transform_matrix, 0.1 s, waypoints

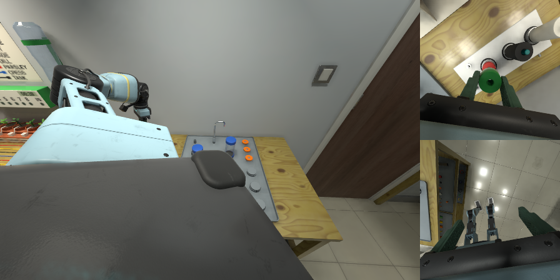R 325 -168 348, 0 0 -100, 0 -100 0, 110. L 41 817 168, -16 -5 -99, -27 96 0, 40. Base. Head 66 39. Camera 114 78 609, 32 71 -63, 91 -41 0
right matrix: 1.000 -0.001 0.004 0.325 -0.001 -1.000 0.002 -0.168 0.004 -0.002 -1.000 0.348; gripper: 0.110
left matrix: -0.948 -0.274 -0.163 0.041 -0.270 0.962 -0.048 0.817 0.170 -0.001 -0.985 0.168; gripper: 0.040
base: 0.000 0.000 0.000
head: 1.151 0.686

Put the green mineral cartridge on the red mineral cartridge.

right matrix: 1.000 -0.001 0.001 0.325 -0.001 -1.000 0.002 -0.168 0.001 -0.002 -1.000 0.348
left matrix: -0.944 -0.287 -0.164 0.041 -0.284 0.958 -0.046 0.817 0.170 0.003 -0.985 0.165; gripper: 0.034
head: 1.144 0.686
